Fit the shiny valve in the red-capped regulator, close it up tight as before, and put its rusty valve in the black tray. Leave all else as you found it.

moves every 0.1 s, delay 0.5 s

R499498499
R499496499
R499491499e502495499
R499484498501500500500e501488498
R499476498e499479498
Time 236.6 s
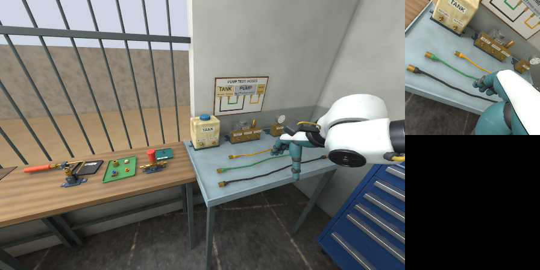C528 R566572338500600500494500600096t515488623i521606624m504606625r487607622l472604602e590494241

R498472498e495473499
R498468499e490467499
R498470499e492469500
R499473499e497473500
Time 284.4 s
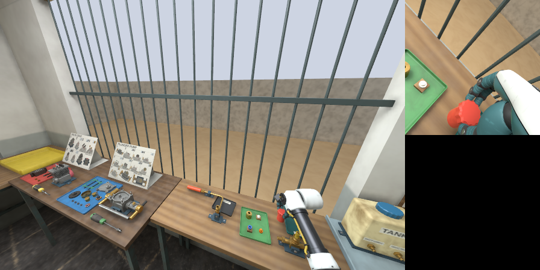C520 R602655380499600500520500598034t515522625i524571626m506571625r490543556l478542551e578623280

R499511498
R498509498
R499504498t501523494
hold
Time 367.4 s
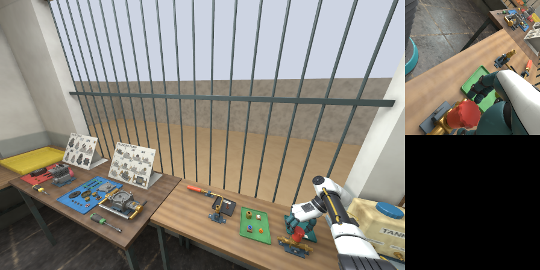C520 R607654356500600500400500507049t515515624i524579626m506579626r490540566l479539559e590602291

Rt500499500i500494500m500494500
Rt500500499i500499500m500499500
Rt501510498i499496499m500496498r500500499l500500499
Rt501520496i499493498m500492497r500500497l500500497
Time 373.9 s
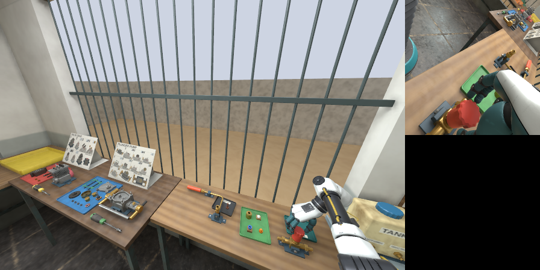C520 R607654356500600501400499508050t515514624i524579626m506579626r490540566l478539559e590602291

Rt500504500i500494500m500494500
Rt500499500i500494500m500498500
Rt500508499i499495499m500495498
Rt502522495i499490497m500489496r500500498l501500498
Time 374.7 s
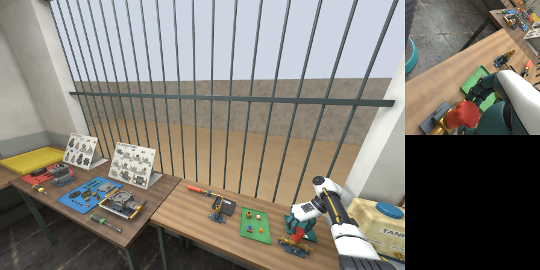C520 R607654356500600501400500508037t515519625i524570626m506570626r490540566l478539559e590602290

R500498498500529499500l501500498
R500498498500538500500r500500497l500500498
R500498498500544501500
R499498498500548500500t503535488m500481493r500501497l500500498
R499498498501550500500
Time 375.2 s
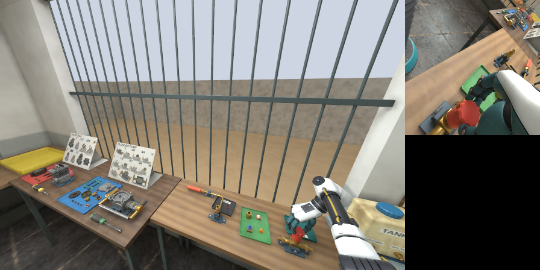C521 R607654356500600501400500509033t515521624i524570625m506570625r490540563l479539557e590603290

R498498498501548500500
R498498499501547501500r499501498l500501499
R498498499501546500500
R498498499500547500500
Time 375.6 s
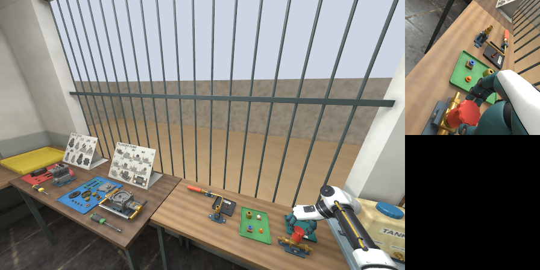C520 R608654356500600500414500551033t515522624i523570626m505570625r490540560l479539554e599610273

R498498499500550500500r500502499l500501499
R498498499500554500500
R499498499500556500500
R498498499500554500500
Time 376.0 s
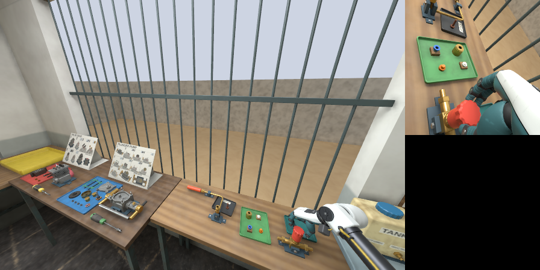C520 R607654356500600500461500592033t514522624i523570626m505570626r490541558l479540553e606612256

R498498498500543499500
R498497498500531499500
R499497498499523499500
R499497498499520500500
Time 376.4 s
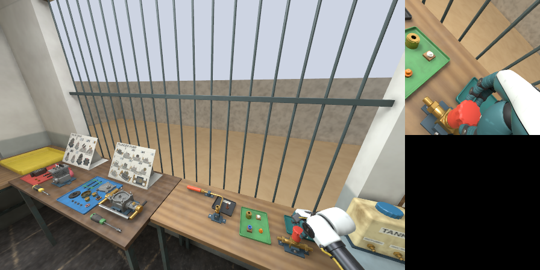C520 R607654356500600500524500597033t514522624i523570626m505570626r490542556l478541551e598622253

R499497498499516500500t510534488m500479492l500501500
R499497497500512500500
R499497497500509500500
R499497497499508500500t512535487m499479491
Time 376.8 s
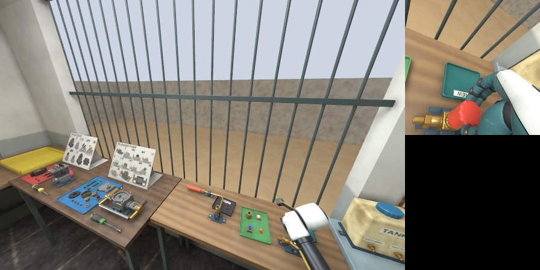C521 R607654356500600501573499568033t511522624i524570625m505571626r490543556l478541551e582631261

R498497498499508500500
R498497498499508500500t513535487
R498497498500508500500
R498497498500508500500
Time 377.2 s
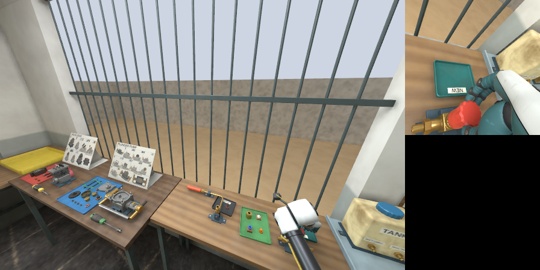C521 R607654356500600501586500551033t510522624i524569625m507571626r490543556l478542551e576632266

R498497498500508500500
R499498499500498500500t515535487i496481494
hold
hold
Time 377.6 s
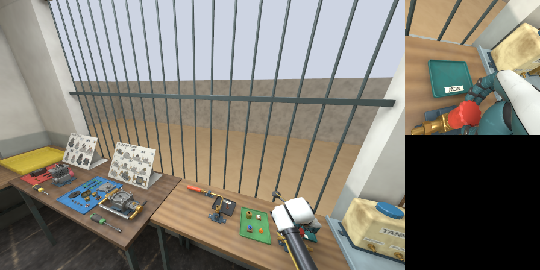C521 R607654356500600501590500544033t510522624i525570625m507571626r490543556l478542551e574632268

Rt515536487
hold
Rt509519496i498490498m498489497
Rt500500499i501500500m500499500
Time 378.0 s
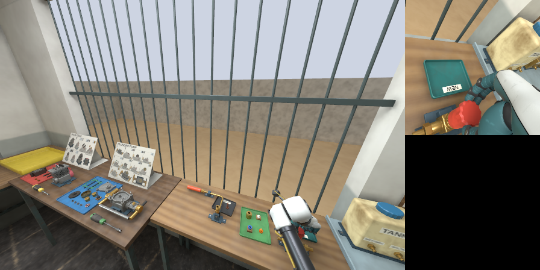C521 R607654356500600501592499539033t509522624i525569625m508571626r490543556l478542551e573632269

Rt500498500i500502500m500502500
Rt501496500i500504500m501504500
Rt502491500i499510499m500510499r500499502l500499501
Rt503487500i500516499m499515499r500497503l501498505
Rt503491500i499511500m499509499r500498506l500499503
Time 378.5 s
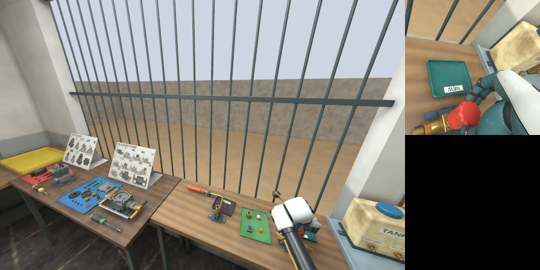C520 R608654356500600501590500543034t511522624i525570626m507571626r490543556l478542551e574632269

R499498499t502496500i499505500m499503500r500499504l501498505
Ri499499500l501499504
Rt501501500r500500502
R499493499r500500502
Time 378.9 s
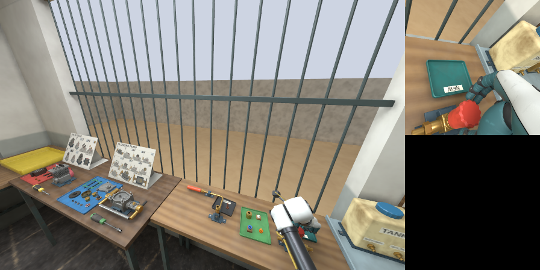C520 R608654356500600501591500542048t512515624i525577625m508579626r490542557l478542552e574632269

R499485499r500500502l500500502
R498475496503501501500r500500502l500500501
R495469490507502502500r500500502
R491467480514505505500r500500502
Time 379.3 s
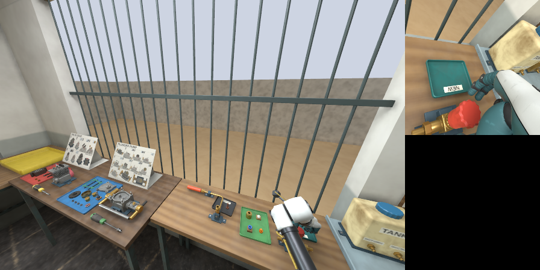C520 R608654356500600501591500541061t514508624i524585625m506585625r490540562l479539558e573632270

R487468469521507508500
R485472465524508510500
R485477468522507509500
R487482476518506508500
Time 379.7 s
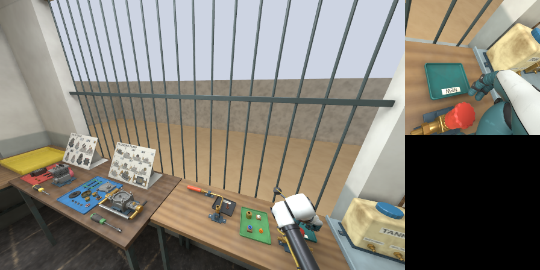C520 R607648356499600503591499541060t515509624i524584625m506585625r490540564l478539559e575631270

R490487484513504506500
R492492491507502504500
hold
R497498500501500501500
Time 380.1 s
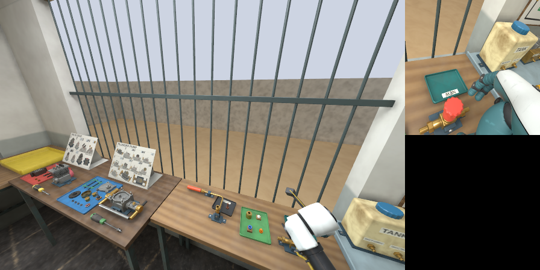C520 R603637346492595530595498532060t515509624i524584625m506585625r490540566l479539559e588630254

hold
hold
hold
R498499501
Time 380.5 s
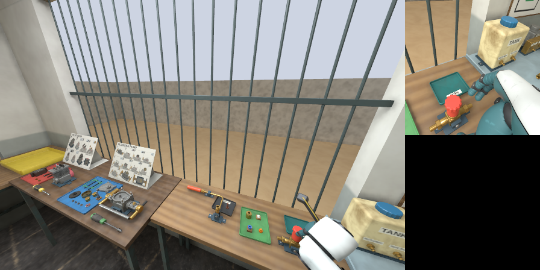C520 R599633341488589545596500527060t515509624i524584625m506585625r490540566l479539559e602620240

hold
hold
hold
hold
hold
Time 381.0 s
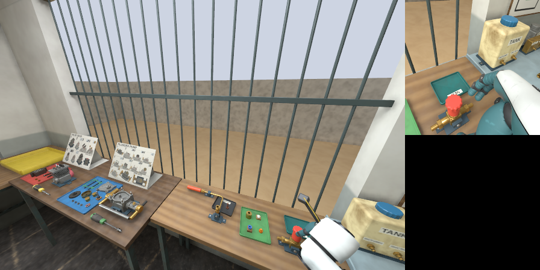C520 R599633341487588545596500527060t515509624i524584625m506585625r490540566l479539559e604618239

hold
hold
hold
hold
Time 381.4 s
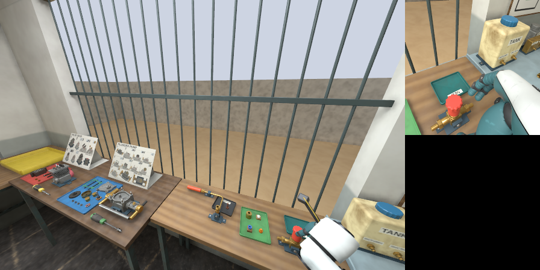C520 R599633341487588545596500527060t515509624i524584625m506585625r490540566l479539559e603619240

hold
hold
hold
hold
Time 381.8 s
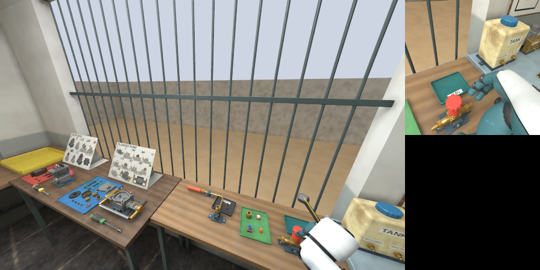C520 R599633341487588545596500527060t515509624i524584625m506585625r490540566l479539559e603619240

hold
hold
hold
hold
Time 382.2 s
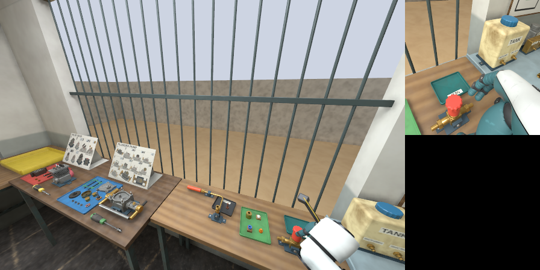C520 R599633341487588545596500527060t515509624i524584625m506585625r490540566l479539559e603619240

done
